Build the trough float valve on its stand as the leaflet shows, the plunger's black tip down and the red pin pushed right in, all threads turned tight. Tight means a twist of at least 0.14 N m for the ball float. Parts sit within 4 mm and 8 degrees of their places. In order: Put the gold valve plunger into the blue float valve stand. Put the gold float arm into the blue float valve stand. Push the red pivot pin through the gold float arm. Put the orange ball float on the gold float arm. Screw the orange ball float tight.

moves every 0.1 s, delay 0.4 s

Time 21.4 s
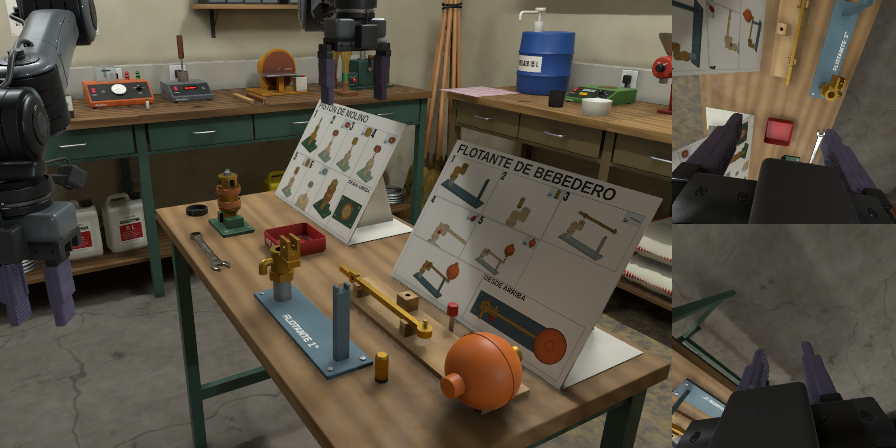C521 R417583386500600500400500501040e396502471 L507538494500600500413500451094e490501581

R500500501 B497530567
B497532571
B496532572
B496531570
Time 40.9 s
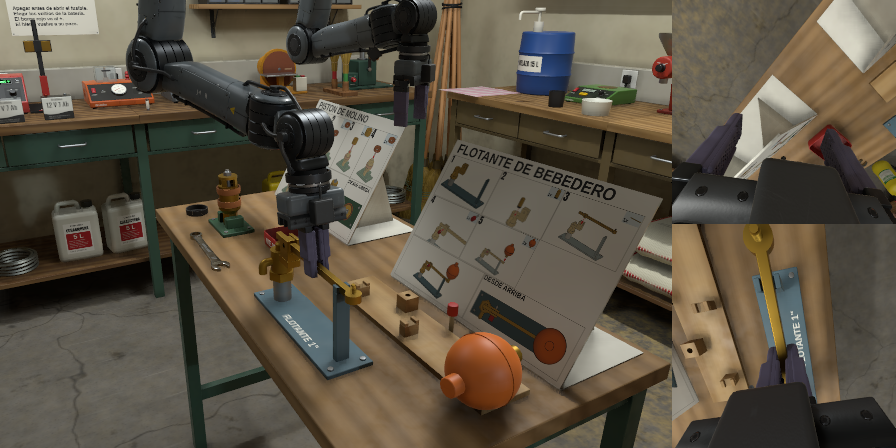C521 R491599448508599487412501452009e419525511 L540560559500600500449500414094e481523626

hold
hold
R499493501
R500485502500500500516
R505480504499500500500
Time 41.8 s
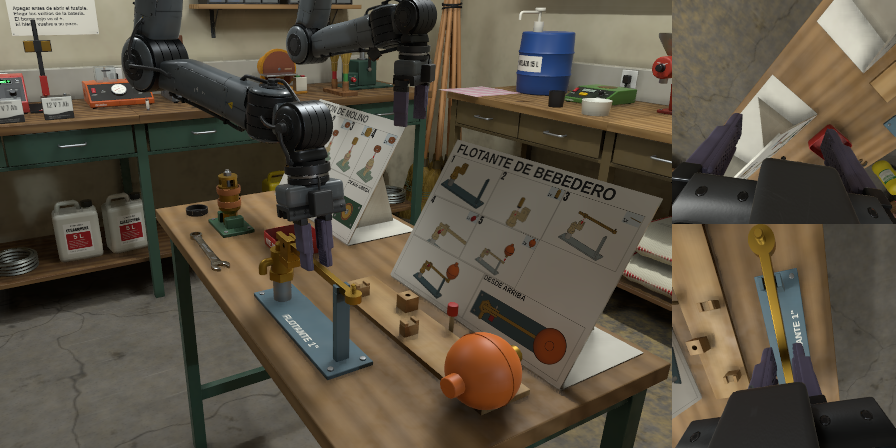C521 R492595449508599486412501452022e417524511 L540560559500600500449500414094e481523626

R553510510491500495500
R552511511491499495500
R552510510491499495500
R550511508492500495500
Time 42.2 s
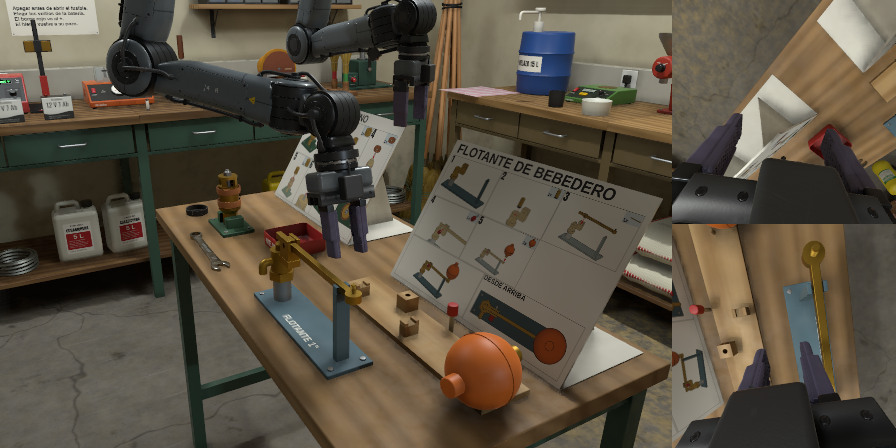C521 R506592452513596476412500452038e416525499 L540560559500600500449500414094e481523626

R545513505493500495500
R536516502494500496500
R527519497496500498500
R518523492498500499500
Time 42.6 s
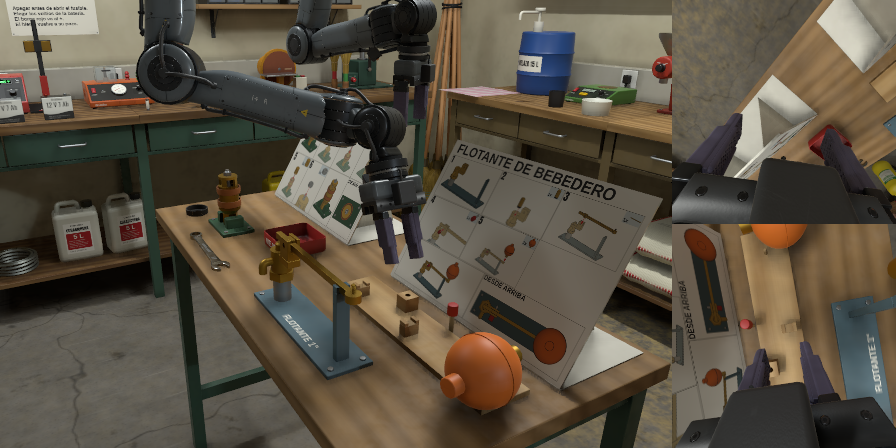C521 R529597456520591463412499452038e431526487 L540560559500600500449500414094e481523626

R511525489
R506524489
R505521490
R504515492
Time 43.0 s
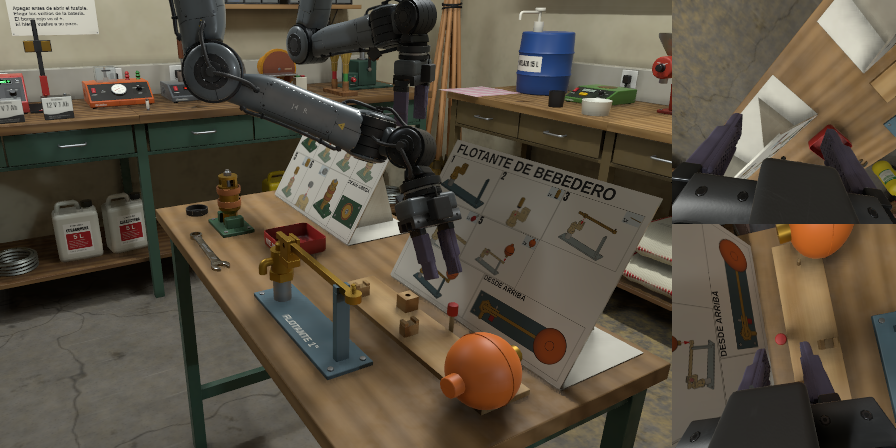C521 R544605456523587456412499452038e448526488 L540560559500600500449500414094e481523626

R503509496
R501505498
hold
hold
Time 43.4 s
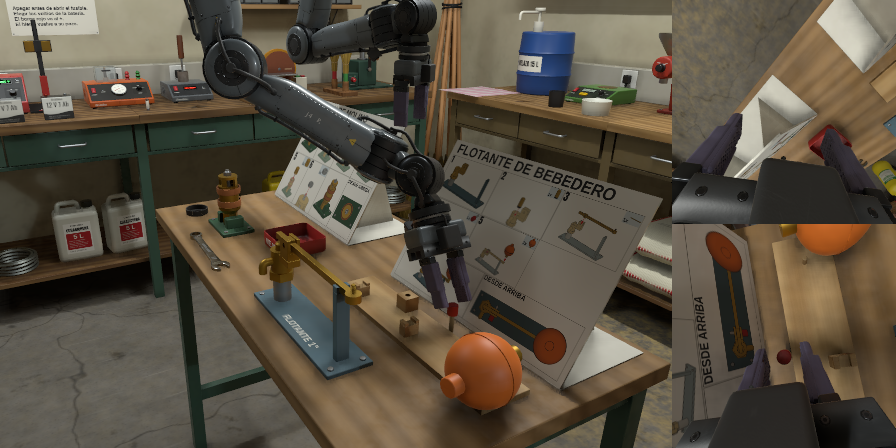C521 R547615451523586456412499452038e457524489 L540560559500600500449500414094e481523626

hold
hold
hold
hold
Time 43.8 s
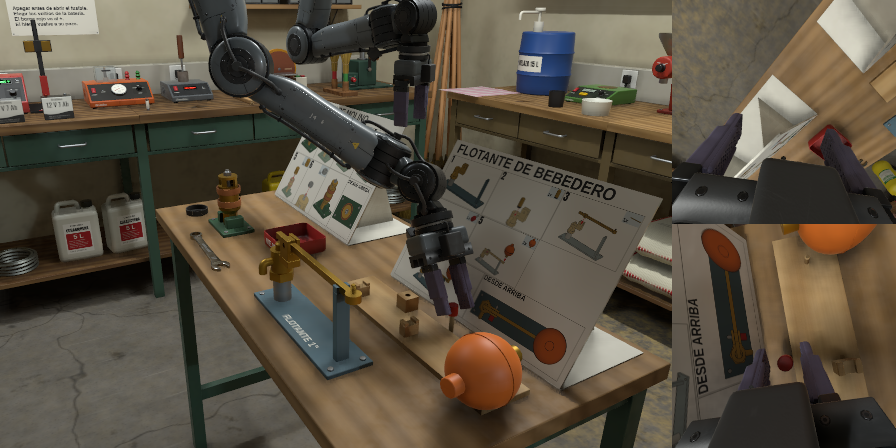C521 R548617450524586456412500452038e460524489 L540560559500600500449500414094e481523626

R499500499
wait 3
R501500500500500500462
hold
R500500500
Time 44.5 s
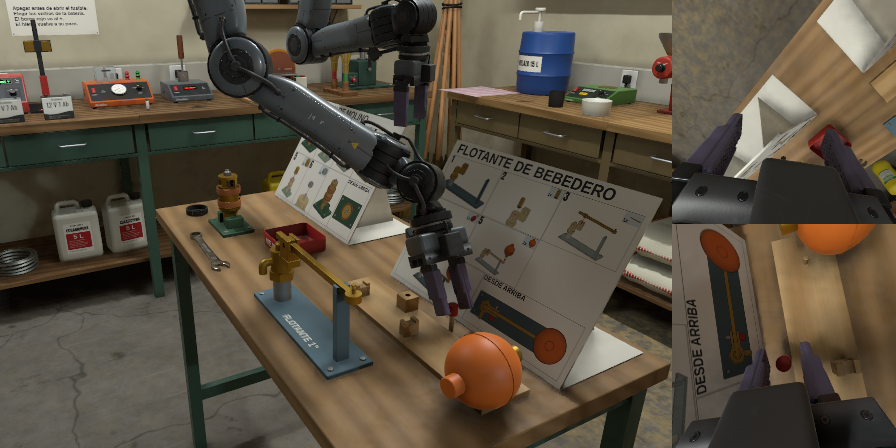C521 R547617450524587456412500452038e459524489 L540560559500600500449500414094e481523626

hold
hold
hold
hold
hold
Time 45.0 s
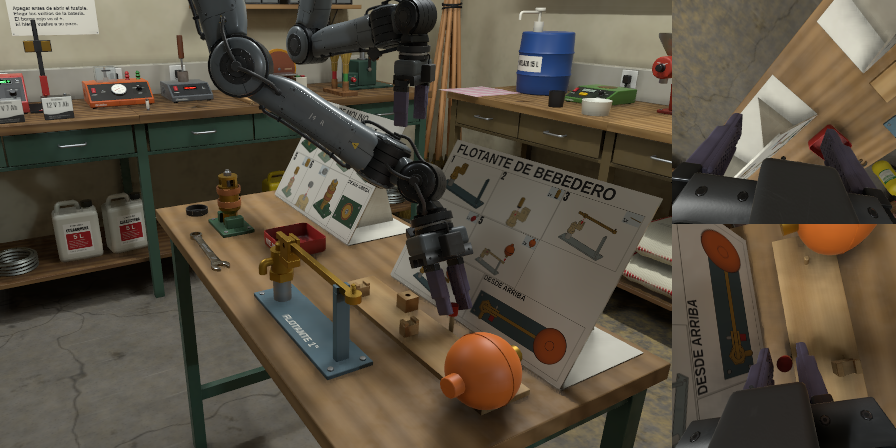C521 R548617450524587456412500452022e460524489 L540560559500600500449500414094e481523626

R500495500
R500489500
R500479500
R500470500
R500465500
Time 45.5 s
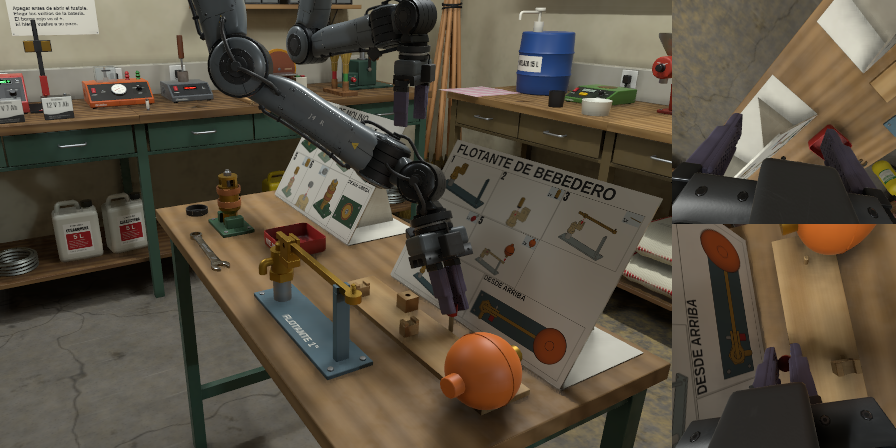C521 R548617450524587456412500452016e460524489 L540560559500600500449500414094e481523626

R499463500500500499500e484501489
R497464500501500498500
R493468500502500497500
R488473501503500495500
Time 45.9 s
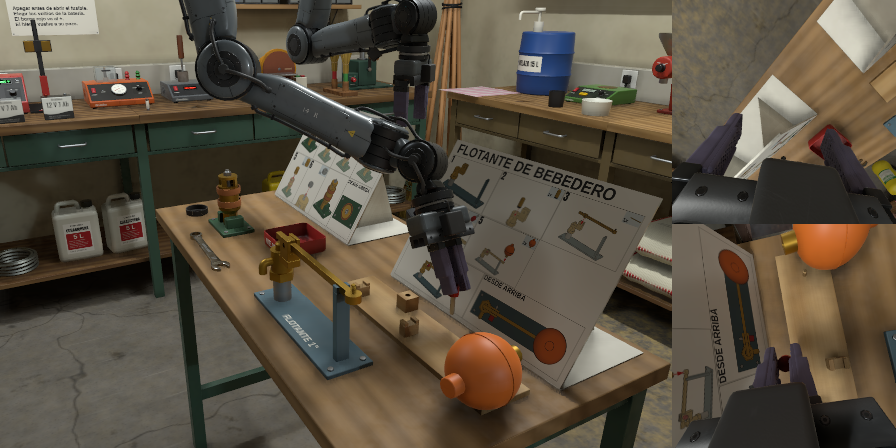C521 R548608450524587456412500452016e455525488 L540560559500600500449500414094e481523626

R482477502504500492500
R476482503506500489500
R472485503507500486500
R468487502508500484500
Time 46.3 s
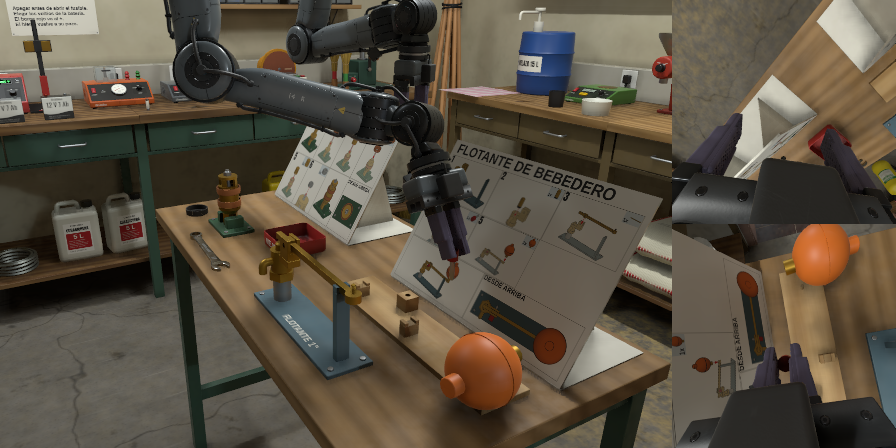C521 R545591450528587458412505452016e446526484 L540560559500600500449500414094e481523626

R466488502508500484500
R465489502508500484500e459489538
R465489503509500483500e463487528
R465490504509499483500
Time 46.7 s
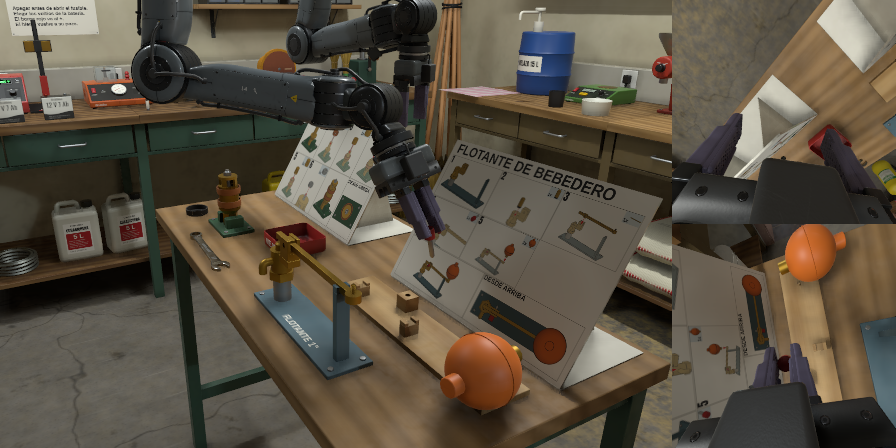C521 R536583452540585465414521453016e428527492 L540560559500600500449500414094e481523626

R465493504509499484500
R466497504509500484500
R466500504509500483500
R465504504509499483500
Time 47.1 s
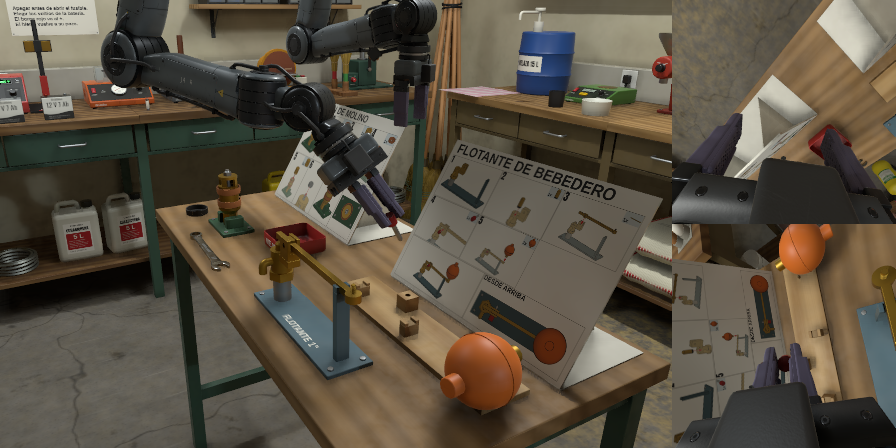C521 R519577453562574476424550458016e410522509 L540560559500600500449500414094e481523626

R465507503509499484500
R465511502509500484500
R464515502509500483500
R464517503509500483500
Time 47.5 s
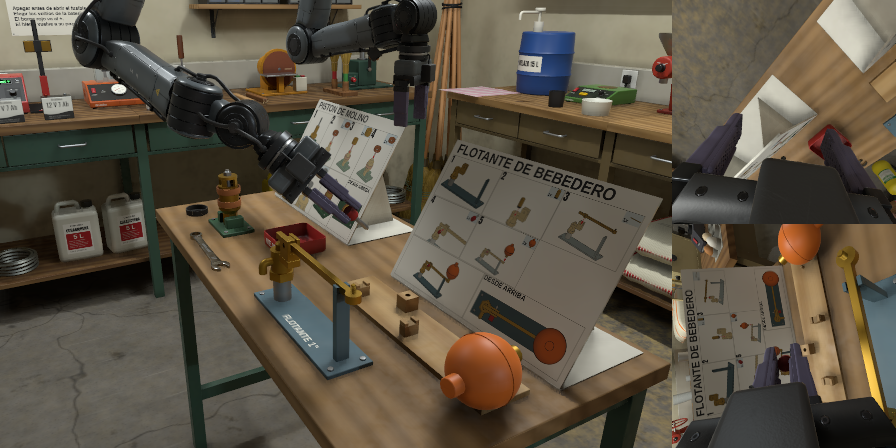C521 R504576454579559486440572467016e396515513 L540560559500600500449500414094e481523626

R465518503509499484500
R465518502509499484500
R464518501508500483500
R464518502509500483500
